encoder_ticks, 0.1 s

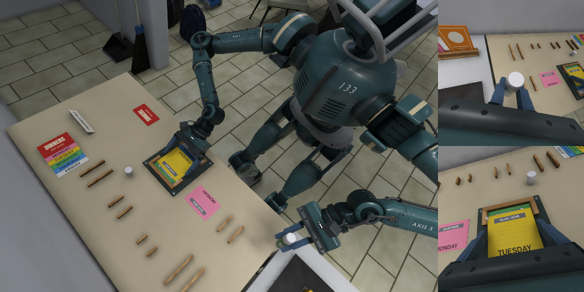R joints 64 45 -86 111 23 -62 -108, 546 -144 27, 73 11 -68, 16 -99 1, 104. L joints 116 77 -119 131 55 -47 -128, 481 263 170, 72 -21 -66, -28 -96 0, 22. Torso joints 337. Base. Camera 757 221 797, -41 -37 -84, -80 58 13
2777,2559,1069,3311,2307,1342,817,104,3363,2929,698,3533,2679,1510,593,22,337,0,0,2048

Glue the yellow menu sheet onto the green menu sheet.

2774,2558,1067,3307,2302,1345,818,102,3363,2928,698,3533,2679,1510,593,0,337,0,0,2048
